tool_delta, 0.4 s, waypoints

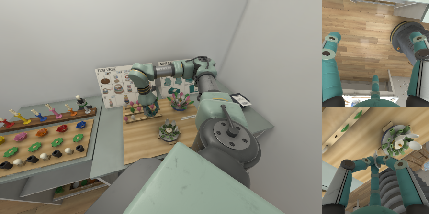R -52 459 409, 17 98 -9, 61 -18 -77, 3, tips 0 -10 145, 9 5 146, -8 3 145. L -620 272 -7, 0 100 0, 63 0 78, 142, tips 0 82 147, 71 -41 147, -71 -41 147. Base. Head -51 45. Camera 612, 0 70 71, 100 0 0

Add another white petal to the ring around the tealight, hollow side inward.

R522549542492504554497t500509495i485488489m514500493 L500500500500500500500 B500500500
